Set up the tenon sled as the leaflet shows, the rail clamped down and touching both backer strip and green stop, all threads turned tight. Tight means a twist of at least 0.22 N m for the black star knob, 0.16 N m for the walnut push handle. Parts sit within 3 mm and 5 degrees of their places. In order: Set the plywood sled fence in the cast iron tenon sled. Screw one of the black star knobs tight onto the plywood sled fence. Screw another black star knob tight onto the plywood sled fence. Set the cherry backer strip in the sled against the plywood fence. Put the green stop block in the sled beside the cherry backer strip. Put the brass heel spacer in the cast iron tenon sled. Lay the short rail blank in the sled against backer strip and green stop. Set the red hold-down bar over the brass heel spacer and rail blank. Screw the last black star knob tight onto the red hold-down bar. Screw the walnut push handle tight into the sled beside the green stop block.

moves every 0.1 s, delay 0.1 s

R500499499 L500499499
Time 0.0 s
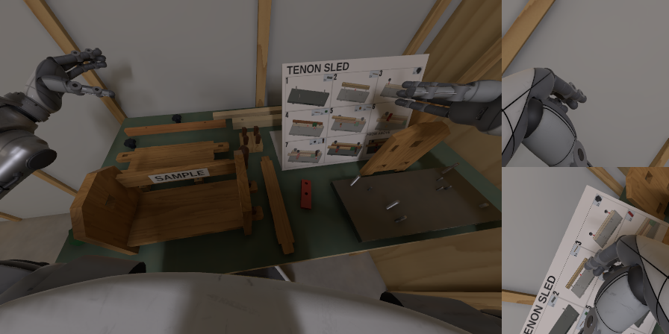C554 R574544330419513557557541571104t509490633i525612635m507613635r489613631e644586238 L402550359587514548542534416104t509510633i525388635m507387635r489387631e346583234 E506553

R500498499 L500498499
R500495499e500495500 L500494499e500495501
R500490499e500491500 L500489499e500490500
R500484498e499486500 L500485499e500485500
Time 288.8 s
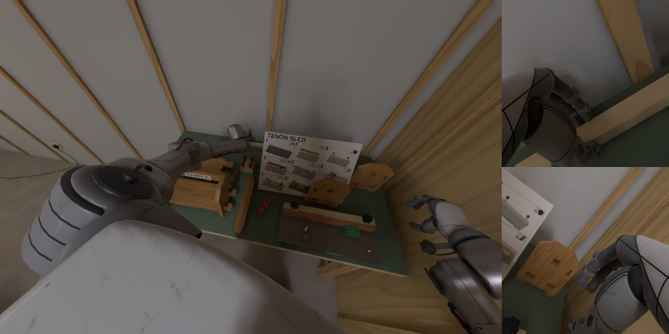C551 R624627303516593534533462587041t514522634i526579635m507579635r489543571e617614179 L489686448513599510481512403022t516468634i525429635m506429635r489429631e435607346 E533551

L477499501t504461482
L476498502t504461482
L477498501t504461482
L477497501t504461482
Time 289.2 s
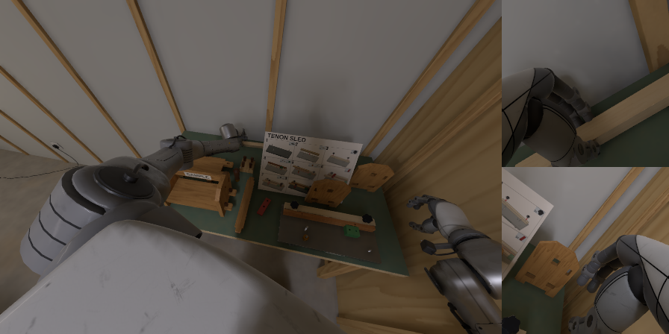C551 R624628303516593534533462587041t514522634i526579635m507579635r489543571e617614179 L480686448513599510481512403022t516468634i525429635m506429635r489429631e431605347 E533551

L479498500t504461482
L483498500t504461482
L490499499t504461482
L495498499t504461482
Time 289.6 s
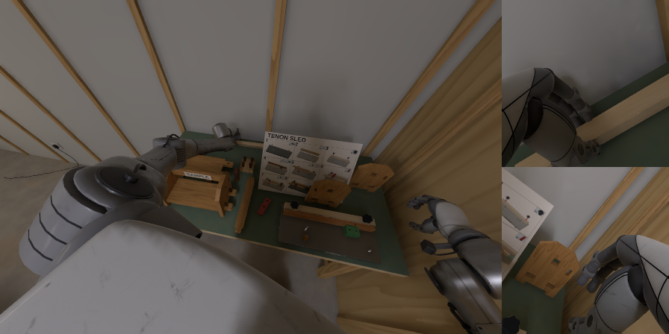C551 R624627303516593534533462587041t514522634i526579635m507579635r489543571e617614179 L471686449513599510481512403022t516468634i525429635m506429635r489429631e426603346 E533551

Lt504461482
Lt503461482
Lt503461483
Lt503461483
Lt503461482
L500498498t503461482
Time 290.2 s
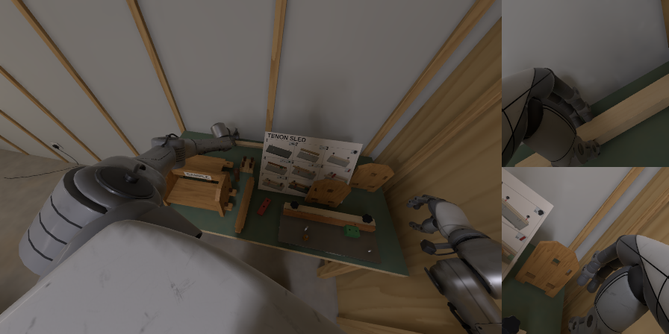C551 R624628303516593534533462587041t514522634i526579635m507579635r489543571e617614179 L470686449513599510481512403023t515468634i525429635m506429635r489430631e426603346 E533551

Lt503461482
Lt503461482
Lt503461482r500507498
Lt503461482
Lt502470488i498517494m500508497r500505498
Lt500489497i499506498m500503499r500502500
Lt500501500i500499500m500499500r500499500
hold
Li500499500m500499500r500499500
Lt500500499i500499500m500499500r500499500
Lt500502500i500497500m500497500r500497500
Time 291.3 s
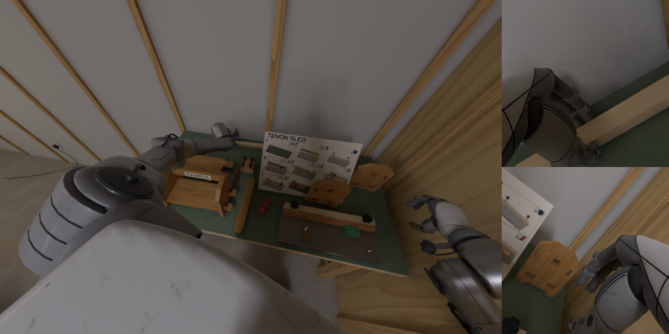C551 R624628303516593534533462587041t514522634i526579635m507579635r489543571e617614179 L470686449513599510481512403027t515471634i525427635m506428635r489428631e425603346 E533551

Lt499507500i500493500m500493500r500494500
Lt499509500i500492500m500492500r500492500
Lt499506500m500495500
Li500499500
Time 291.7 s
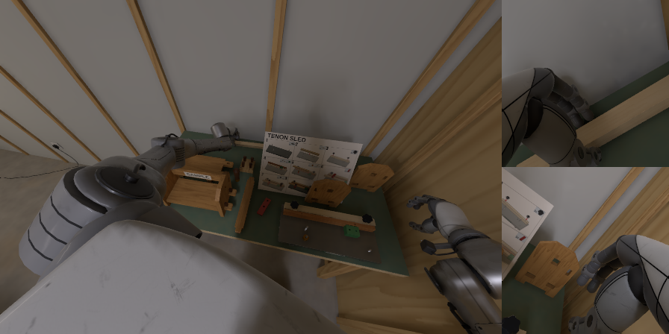C551 R624628303516593534533462587041t514522634i526579635m507579635r489543571e617614179 L470686449513599510481512403041t514478634i525420635m506420635r489421632e425603346 E533551

hold
hold
hold
L505497497
L511496497t500499500m500501500r500501500
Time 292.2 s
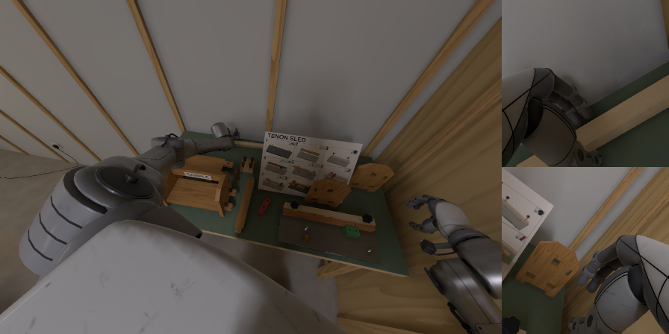C551 R624628303516593534533462587041t514522634i526579635m507579635r489543571e617614179 L470686449513599510481512403043t514479634i525420635m506420635r489419631e425603346 E533551

L518495496t500495500i500502500
L524495495500499500500t500499500i500501500
L526497494t500497500i500501500
L525499494t500501500m500501500r500501500
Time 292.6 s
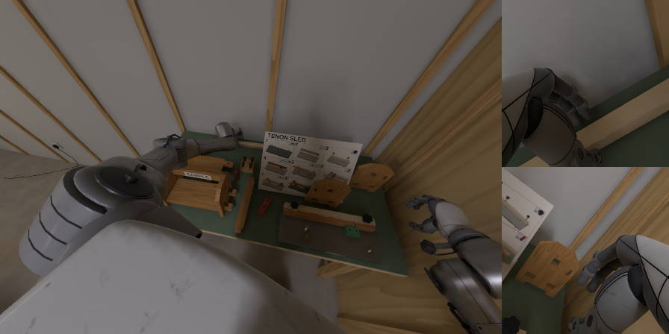C551 R624628303516593534533462587041t514522634i526579635m507579635r489543571e617614179 L479685448513599510482512402039t514476634i525421635m506421635r489420631e429604346 E533551

L523500495501499500500
L522502495
L518502496
L514502496
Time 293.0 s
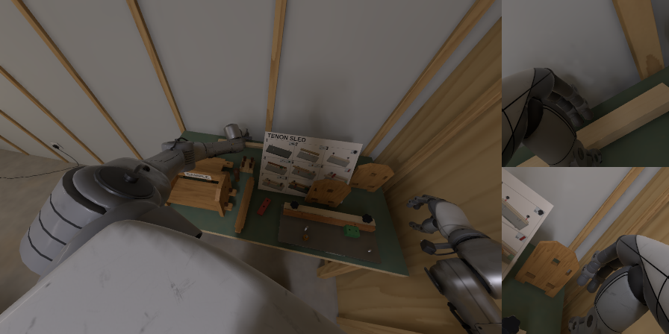C551 R624628303516593534533462587041t514522634i526579635m507579635r489543571e617614179 L489686446513599510483512402039t514477634i525421635m506421635r489421631e435607346 E533551

hold
L501500498
hold
hold
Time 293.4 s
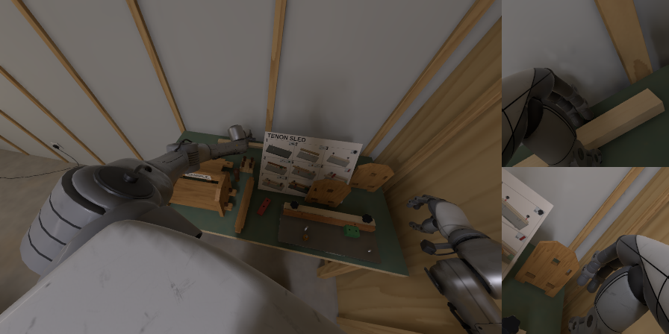C551 R624628303516593534533462587041t514522634i526579635m507579635r489543571e617614179 L491686446512599510483513402039t514477634i525421635m506421635r489421631e437608345 E533551

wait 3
L499499500
hold
hold
Lt500499500
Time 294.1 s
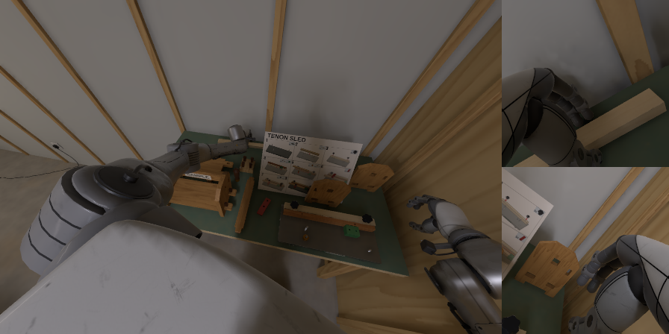C551 R624628303516593534533462587041t514522634i526579635m507579635r489543571e617614179 L491686446513599510483513402039t514477634i525421635m506421635r489421631e437608346 E533551

hold
Lt500497500i500503500m500503500r500504500
Lt501496500i500504500m500504500r500505500
Lt501496500i500504500m500504500r500505500
Lt501496500i500504500m500504500r500505500
Lt501497500i500504500m500504500r500505500
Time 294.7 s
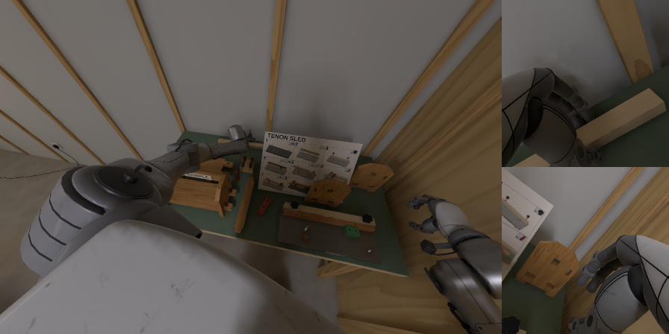C551 R624628303516593534533462587041t514522634i526579635m507579635r489543571e617614179 L491686446512599510483513402030t515473634i525426635m506426635r489427631e437608346 E533551

Lt501496500i500504500m500504500r500505500
Lt500501500i500504500m500504500r500506500
Li500505500m500504500r500500499
Lt500494499i500502500m501500500r500502499
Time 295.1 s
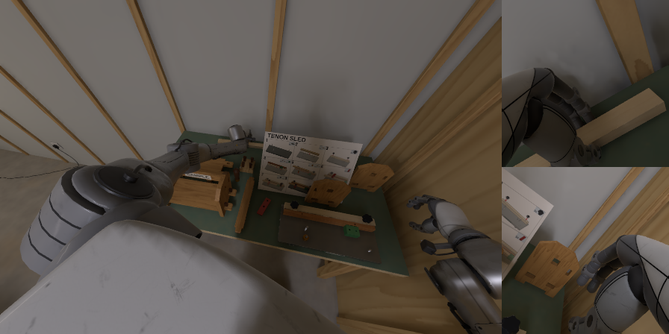C551 R624628303516593534533462587041t514522634i526579635m507579635r489543571e617614179 L491686446513599511483513402027t515473634i525430635m506430635r489431632e437608346 E533551

Lt502484496i499504498m500500499r500502499
Lt502476493i499508497m500502498
Lt502478494i499510497m500505498r500503499
Lt502479494i499511497m500506498r500504499
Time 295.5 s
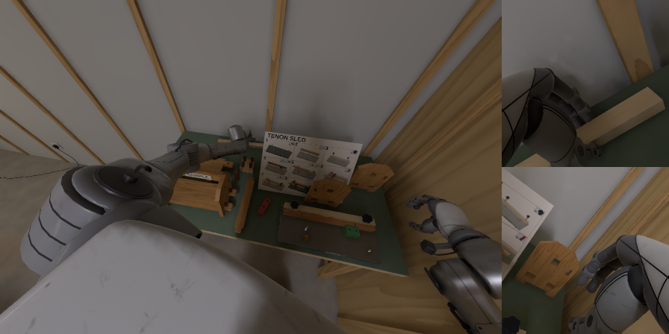C551 R624628303516593534533462587041t514522634i526579635m507579635r489543571e617614179 L491687446512599510483513402024t515469634i525430635m507430635r489430631e437608346 E533551

Lt502480494
Lt502480494
Lt502480494
Lt502480494
L500497498t502480494
L500493498t502480494
L499488499t502480494
L499483499t501480494r500505498
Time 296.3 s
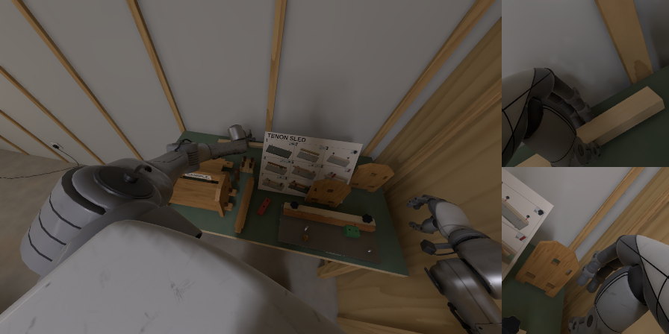C551 R624628303516593534533462587041t514522634i526579635m507579635r489543571e617614179 L491686446513599511483513402023t515469634i525430635m507430635r489430632e436608346 E533551

L500483498t501480494
L499486499t501480494
L500491499t501480494r500504499
Lt501480494
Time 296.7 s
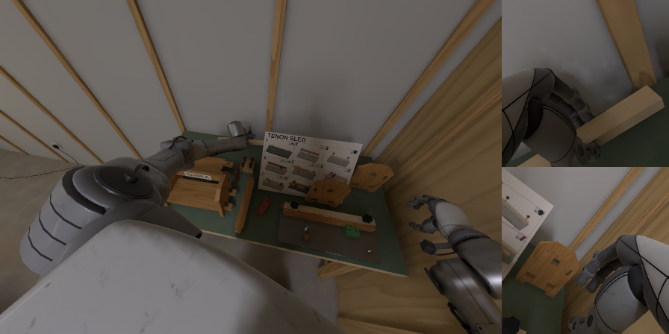C551 R624627303516593534533462587041t514522634i526579635m507579635r489543571e617614179 L491679446513599511483513402023t515470634i525430635m507430635r489430631e432605347 E533551

Lt501480494
Lt501480494
Lt501480494
L499496497t501480494e499497502
L498492494501500500500t501480494e492496501
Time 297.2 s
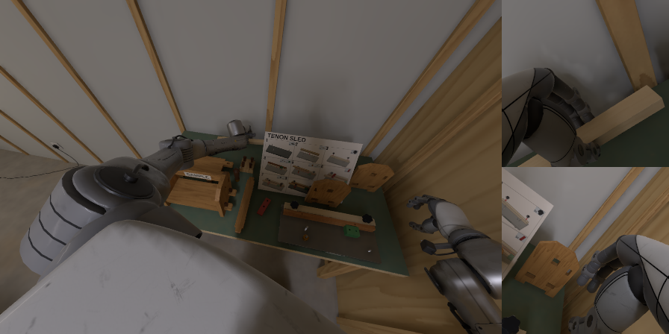C551 R624628303516593534533462587041t514522634i526579635m507579635r489543571e617614179 L491679446513599510483513402023t515469634i525430635m507430635r489430631e431604347 E533551

L495484488502502501500t501480494
L492475480504503502500t501480494
L488466473505504502500t501480494
L486459467506505503500t501480494
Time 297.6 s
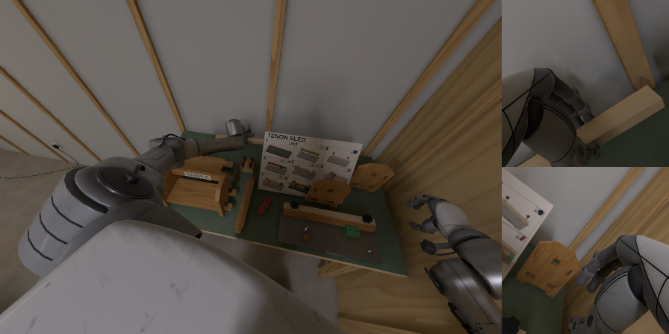C551 R623627303516593534533462587041t514522634i526579635m507579635r489543571e617614179 L489671440511598515480517403023t515469634i525430635m507430635r489430631e417602344 E533551

L483456461506507503500t501480494
L482459455505508502500t501480494r500505498e449474486
L481466453503510501500t501480494e452471485
L481476455501511500500t501480494e458472484
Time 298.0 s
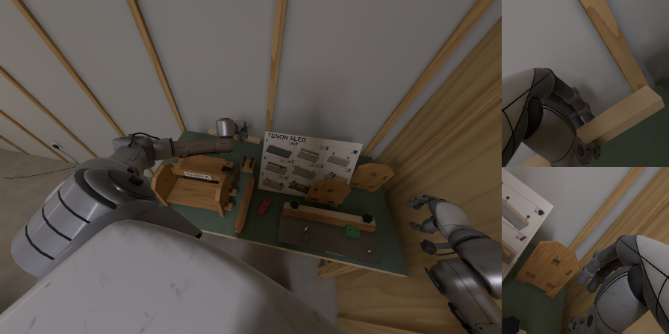C551 R624627303516593534533462587041t514522634i526579635m507579635r489543571e617614179 L482654424510597523470525408023t515470634i525430635m507430635r489430631e395592338 E533551

R500499499 L484485460499510499500t501480494r500504499e466476484
L488492469498508499500t501480494e476481488
L492496479498506499500t501480494e485487492
L495498487t501480495e492493496
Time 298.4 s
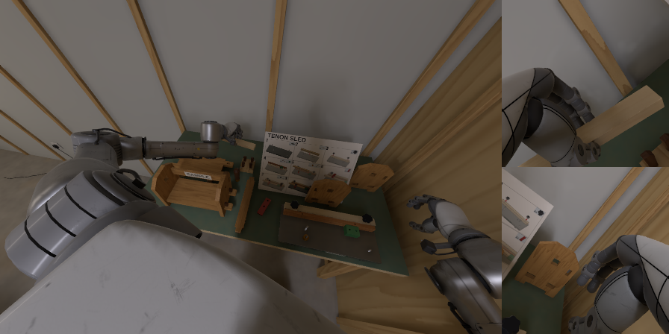C551 R624627303516593534533462587041t514522634i526579635m507579635r489543571e617614179 L476648409514597521459525412023t515470634i525430635m507430635r489430631e384584332 E533551

L496498487499503499500t501480495e493495495
L495498481499505499500t501480494e489492492
L496497469499507498500t501480494m499505499e485491488
L501497457500508497500t501480494e484495484
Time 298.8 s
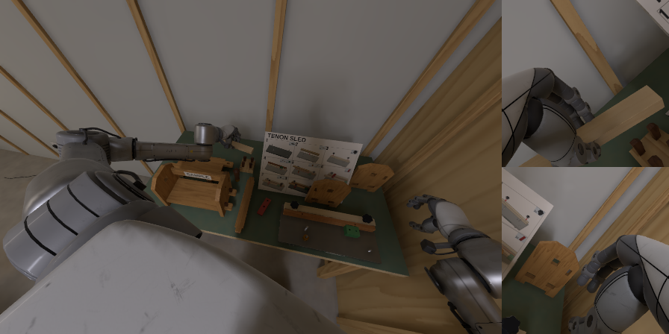C551 R624628303516593534533463587041t514522634i526579635m507579635r489543571e617614179 L474648402516597519454524415023t515470634i525430635m507430635r489430631e379581327 E533551

L512499449500508497500t501480494
L525501448500506497500t501480494
L537502451501503498500t501480494
L544502455501501498500t501480494
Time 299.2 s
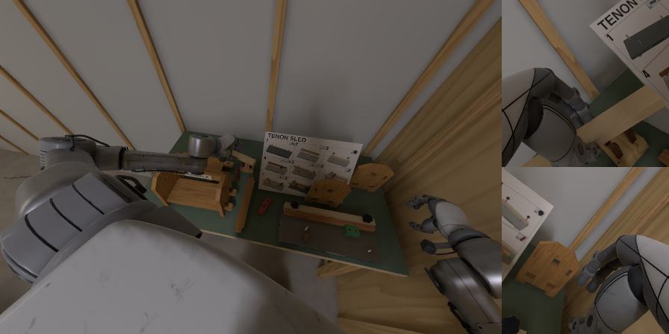C551 R624627303516593534533462587041t514522634i526579635m507579635r489543571e617614180 L482648382522596517447527420023t515470634i525430635m506430635r489430631e377588322 E533551

L547502458501500498500t501480494e527544499
L548503458502500498500t501480494e533545499
L547502458502500498500t501480494e537546497
L547502457501499498500t500480494e542546495
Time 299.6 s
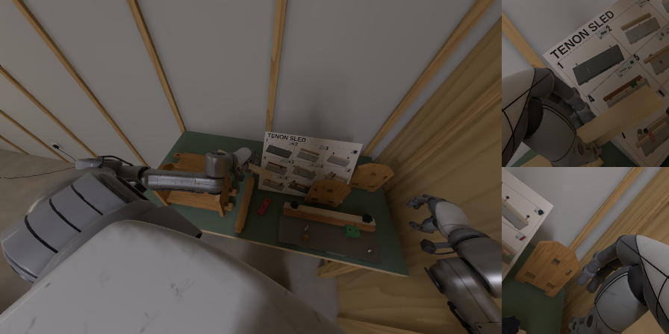C551 R624628303516593534533463587041t514522634i526579635m507579635r489543571e617614179 L499649367525595520448530420023t515470634i525430635m506430635r489430631e386603320 E533551

L547502458501499498500t500480494e546545493
L547503459502500499500t500480494e549542489
L547504458501500499500t500480494e551539486
L546502458501500498500t500480494r500505498e552535485
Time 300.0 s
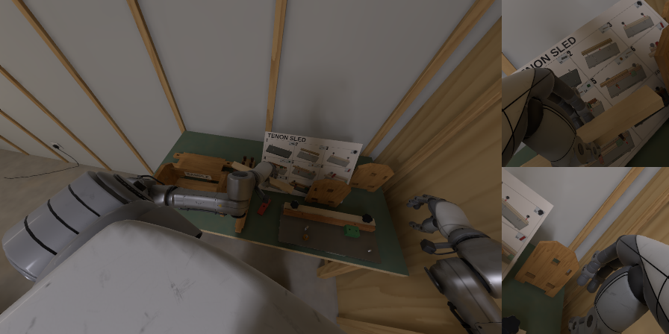C551 R624627303516593534533462587041t514522634i526579635m507579635r489543571e617614180 L519651349527594522450533420023t515470634i525430635m506430635r489430631e405622317 E533551

L546503459501499498500t500480494e554532482
L547503459501498499500t500480494e557528480
L548504460501496500500t500480494r500504499e561524476
L548506461500493501500t500480494e565521472
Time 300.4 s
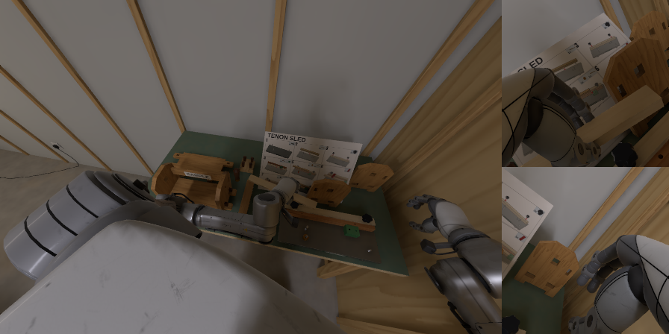C551 R624627303516593534533462587041t514522634i526579635m507579635r489543571e617614180 L542652330528593525453536420023t515470634i525430635m506430635r489431631e435639306 E533551

L548508463499490502500t500480494e569516467
L548508464499488503500t500480494e570510464
L541513469499489503500t500480494e559504467
L528521478500492502500t500480494e538500476
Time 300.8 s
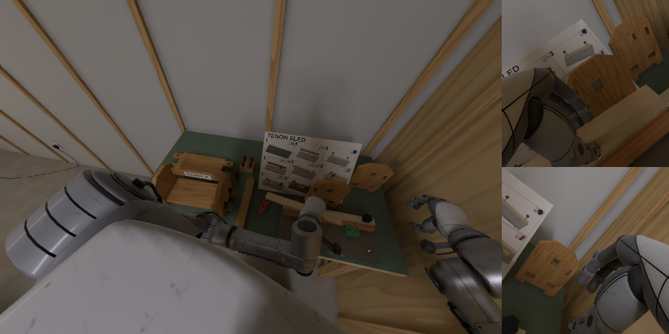C551 R624628303516593534533462587041t514522634i526579635m507579635r489543571e617614180 L560656316522594528463534414023t515470634i525430635m506430635r489431631e457643295 E533551

L515523488500495501500t500480494e520500486
L505519495t500480494e507500494
L500512499t499480494
Lt499480494
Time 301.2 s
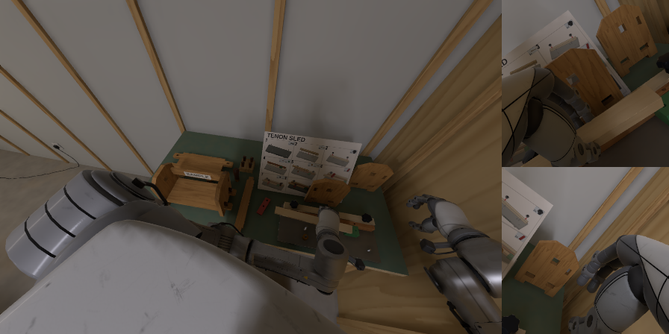C551 R623627304516593534533462587041t514522634i526579635m507579635r489543571e616614180 L569665310518594529470533411023t515470634i525430635m506430635r489431631e467644288 E533551

L498500500t499480494
Lt499480494
Lt499480494
Lt499480494
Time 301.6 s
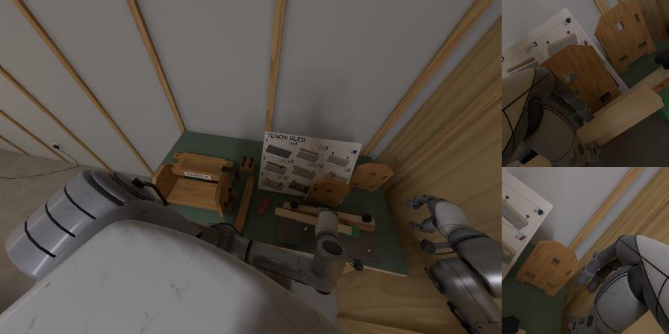C551 R623628304516593534533462587041t514522634i526579635m507579635r489543571e616614180 L569666310518594529470533411023t515470634i525430635m506430635r489431631e466644288 E533551

Lt499480494
L497499501t499480494
Lt499480494
Lt499480494
Lt499480494
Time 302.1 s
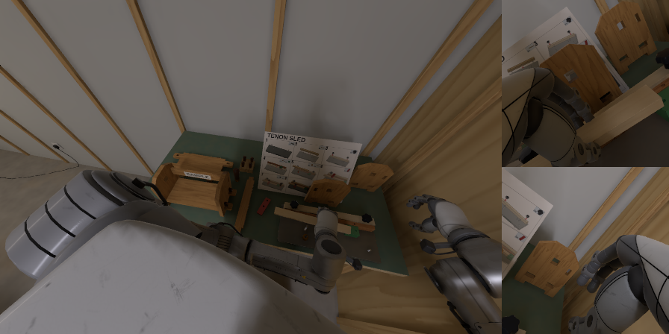C551 R623628304516593534533462587041t514522634i526579635m507579635r489543571e616614180 L568666311518594529470533411023t515470634i525430635m506430635r489431631e466644288 E533551

Lt499480494
L499500499t499480493
L499503499500500501500t499480493
L500506499500500502500t498480494
L500511500t498480494
L499514500t498480494
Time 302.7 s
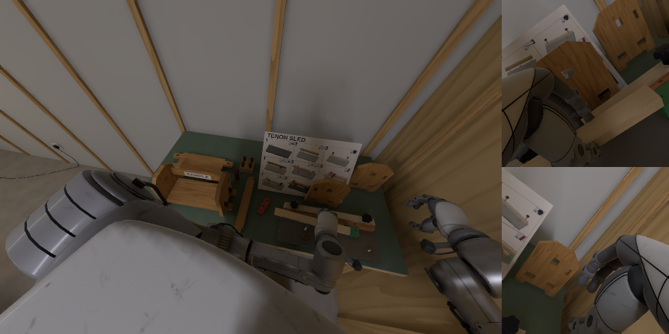C551 R623628304516593534533462587041t514522634i526579635m507579635r489543571e616614180 L569668310516594529469533411024t515470634i525430635m506430635r489431631e466644287 E533551

L498516500t498480494
L498515500t498480494
L498513499t498480494
L499511499t498480494
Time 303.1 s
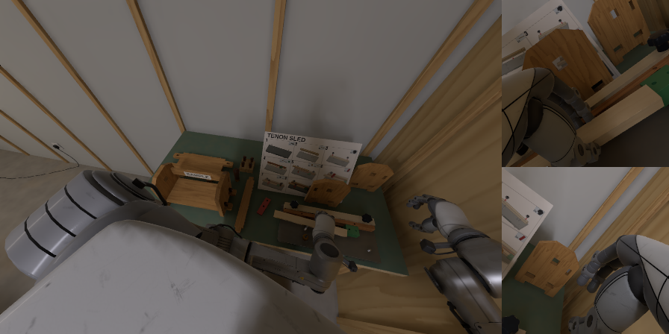C551 R623628304516593534533462587041t514522634i526579635m507579635r489543571e616614180 L568676310516594529469533411024t515470634i525430635m506430635r489431631e465644286 E533551

L500507499t498480494
L501504499t498480494
Lt498480494
Lt498480494
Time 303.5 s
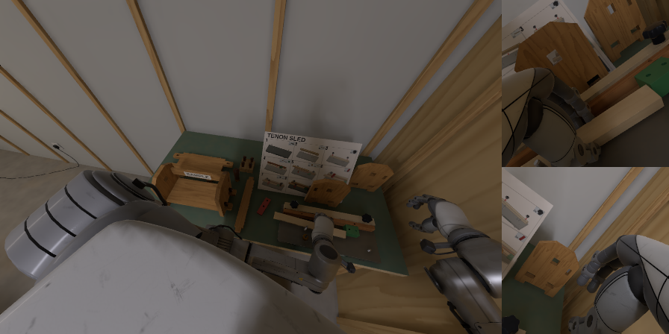C551 R623628304516593534533462587041t514522634i526579635m507579635r489543571e616614180 L569679310516594529469533411023t515470634i525430635m506430635r489431631e466644286 E533551

Lt498480494
Lt498480494
Lt498480494
L499499499501500499500t498480494e501499503
L498498498502499498500t498485496i499508498m500504499r500503499e501499503
L498497497502499497500t499495499i500503500m500501500r500501500
L498497497503499497500t500501500i500499500m500499500r500499500
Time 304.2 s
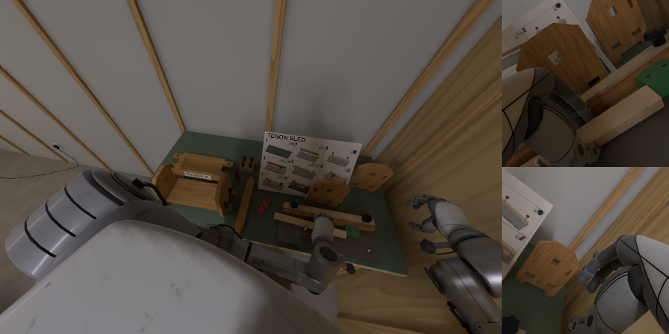C551 R623628304516593534533462587041t514522634i526579635m507579635r489543571e616614180 L569678310518594530470535411024t515470634i524430635m506430635r489430631e466644287 E533551

L497497497504499497500
L497497496505498496500t500498500i500501500m500501500r500501500
L497497497509498495500t500498500i500501500m500501500r500501500
L498496497513498495500t500500499i500498500m500499500r500499499
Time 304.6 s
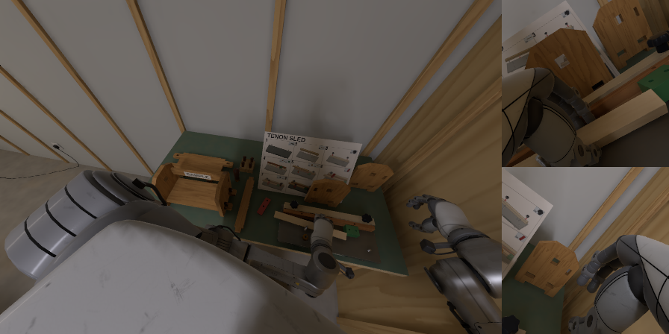C551 R623628304516593534533462587041t514522634i526579635m507579635r489543571e616614180 L569677309523589539475544414027t515472635i525429636m506429636r489428632e465644286 E533551

L499497500513498496500t500502499i500496499m500497499r500498499
L501498503510497497500t500502499
L503499506506497499500i500498500r500497500
L503499507504497499500
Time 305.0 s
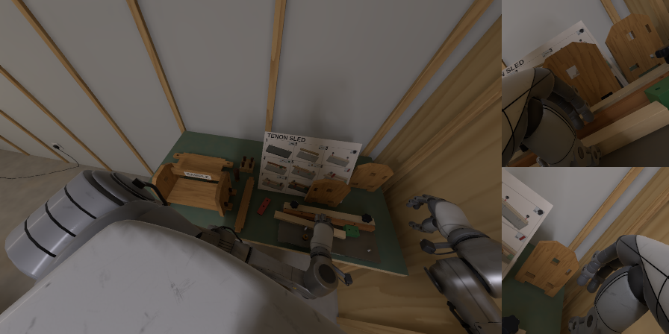C551 R623628304516593534533462587041t514522634i526579635m507579635r489543571e616614180 L570676311524581553480558421032t515474634i525425635m506426635r489426631e467644285 E533551

L503499508504497499500i500501500
L503499507503497499500i500501500
L502499506502498499500
L501499504502499499500
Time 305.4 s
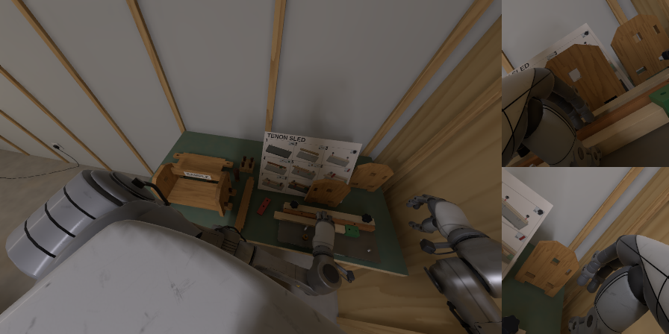C551 R623628304516593534533462587041t514522634i526579635m507579635r489543571e616614180 L571676314523578558484562423032t515474633i525426635m506426635r489425631e470643285 E533551

hold
L499499501
Lt500498501
hold
L499500500t500497500
L498499497
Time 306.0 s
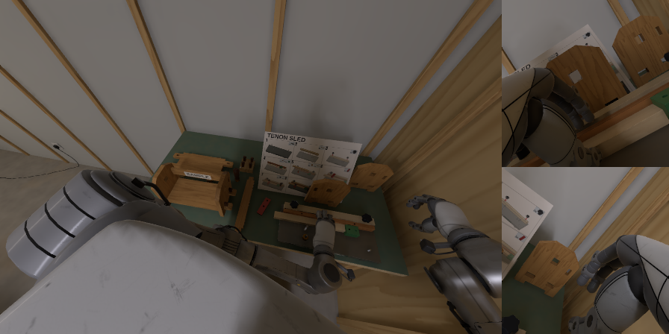C551 R623628304516593534533462587041t514522634i526579635m507579635r489543571e616614180 L572676314523578559484562423033t514475635i525426635m506426635r489425631e471643286 E533551

L497498494t501496500
L497491493496500501500
L498485495493500502500t500499500
L498484497492500502500t500501500e500500502
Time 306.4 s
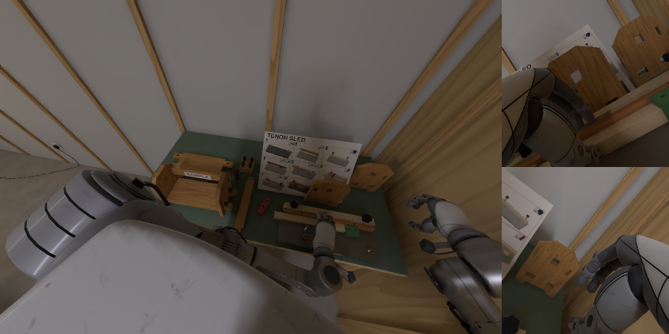C551 R623628304516593534533462587041t514522634i526579635m507579635r489543571e616614180 L571674312523580555484559421029t515472634i525426635m506426635r489425631e470644284 E533551

L499488498494500501500i500499500
L499492500497500500500m501500500
L499497500499500500500t500501500
hold
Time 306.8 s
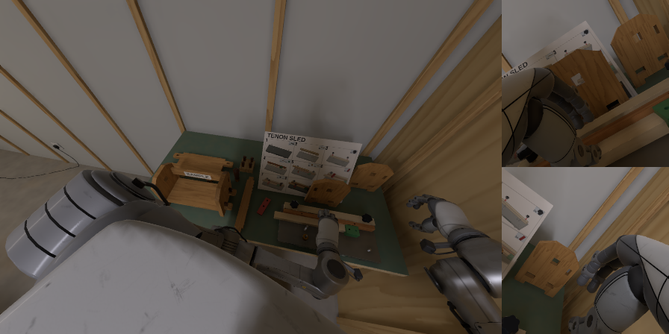C551 R623627304516593534533462587041t514522634i526579635m507579635r489543571e616614180 L571670311522584549483553417031t515473634i525426635m506426635r489425631e470644285 E533551

hold
L498493500500500500500
L497486501499500500500
L492477504497502500500
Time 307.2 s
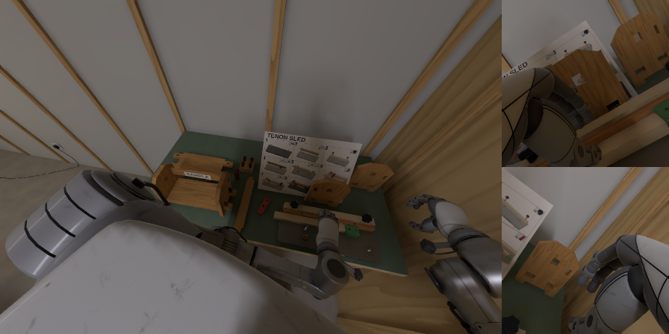C551 R623627304516593534533462587041t514522634i526579635m507579635r489543571e616614180 L571668311521585549483553417031t515473634i525425635m507426635r489425631e470644285 E533551

L484471509494504501500
L472469516489507502500e472501518
L462470524486510502500e462500525
L458468530486511501500e458497529
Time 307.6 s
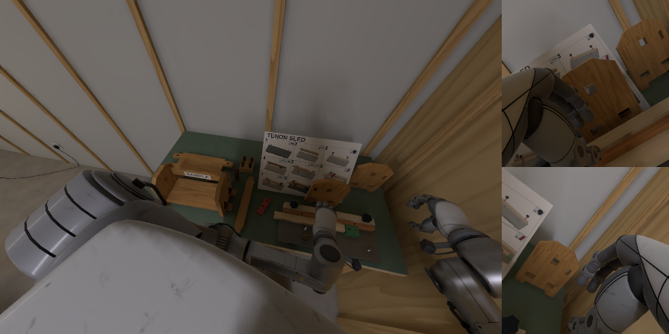C551 R623628304516593534533462587041t514522634i526579635m507579635r489543571e616614180 L562657316523590536475541412032t515473634i525425635m507426635r489425631e458644292 E533551

L459466534489511501500e461493532
L464464537495510501500e466488535
L469464539500508500500e470485537
L473464542504507500500e474482538
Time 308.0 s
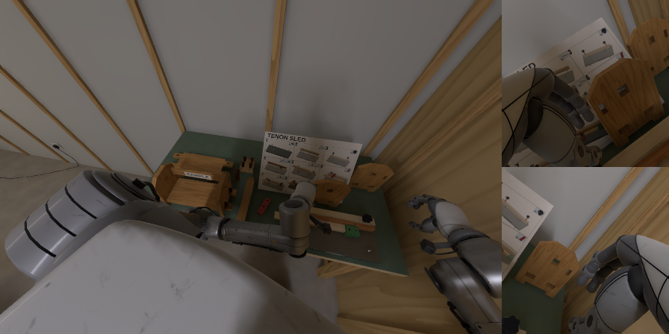C551 R624628303516593534533462587041t514522634i526579635m507579635r489543571e617614180 L547643330526594520460529413032t515473634i525425635m507426635r489425631e442640306 E533551

L476464544507506501500e475479538
L479463545509506501500e477475538
L483463546509507501500e476471539
L490462546507510501500e479466542
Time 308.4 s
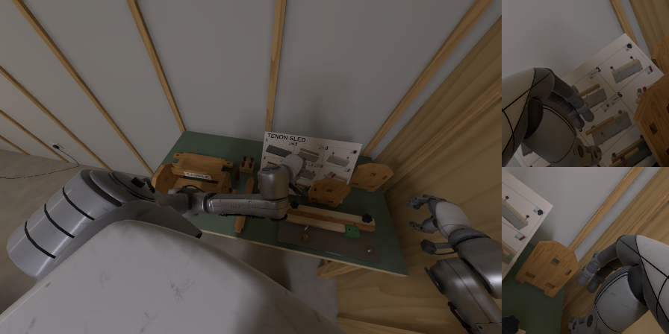C551 R624628303516593534533462587041t514522634i526579635m507579635r489543571e617614180 L538627349527592527451537421032t515473634i525425635m507426635r489425631e432629323 E533551

L498460545506513501500e483461543
L510459542505517501500e490456545
L520459540504520502500e497451545
L528463534502522502500e505451541
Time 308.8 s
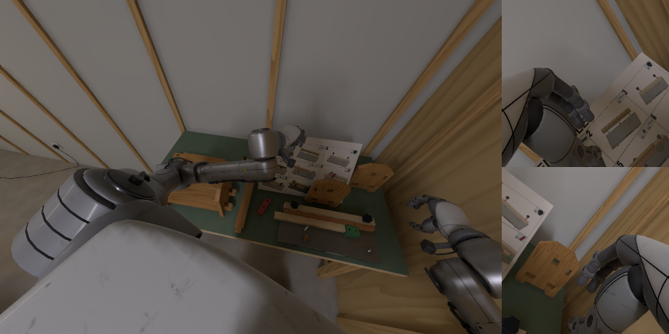C551 R624627303516593534533462587041t514522634i526579635m507579635r489543571e617614179 L538613366530591528437541434032t515473634i525425635m507426635r489425631e427616337 E533551

L533468527500522501500e511454535
L531473520499519499500
L524479515500514499500
L516486510500510499500
